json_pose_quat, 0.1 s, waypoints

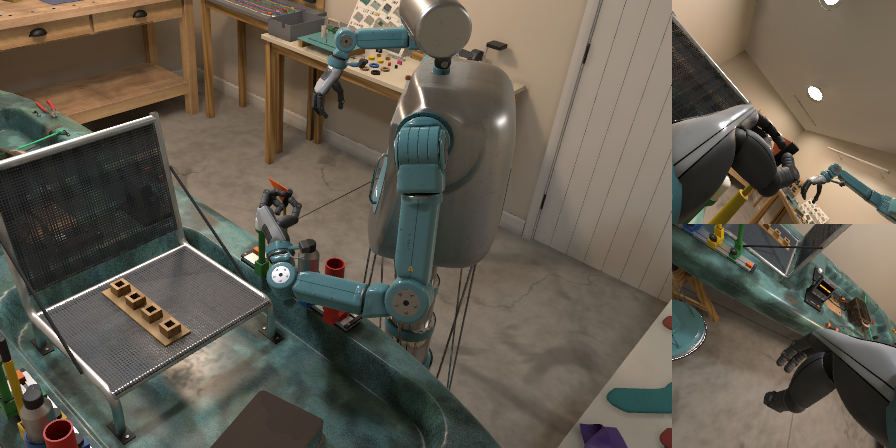R 363 -459 249, -24 -20 -95, 73 61 -31, 43, tips 15 18 125, 24 76 126, 6 76 125. L 329 152 288, -23 -94 27, -93 12 -36, 3, tips 18 -33 107, 18 -58 108, 6 -45 65. Base. Camera -17 1386 1066, 15 -82 -55, -97 -22 6
{"right": {"position": [0.363, -0.459, 0.249], "rotation": [0.066, -0.417, -0.895, 0.144], "gripper": 0.043, "thumb": [0.015, 0.018, 0.125], "index": [0.024, 0.076, 0.126], "middle": [0.006, 0.076, 0.125]}, "left": {"position": [0.329, 0.152, 0.288], "rotation": [0.521, 0.276, -0.536, 0.605], "gripper": 0.003, "thumb": [0.018, -0.033, 0.107], "index": [0.018, -0.058, 0.108], "middle": [0.006, -0.045, 0.065]}, "base": [0.000, 0.000, 0.000]}

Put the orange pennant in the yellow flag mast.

{"right": {"middle": [0.006, 0.076, 0.126]}, "left": {"position": [0.333, 0.149, 0.287], "rotation": [0.545, 0.343, -0.525, 0.556], "gripper": 0.000, "thumb": [0.018, -0.035, 0.105], "index": [0.019, -0.054, 0.105]}}
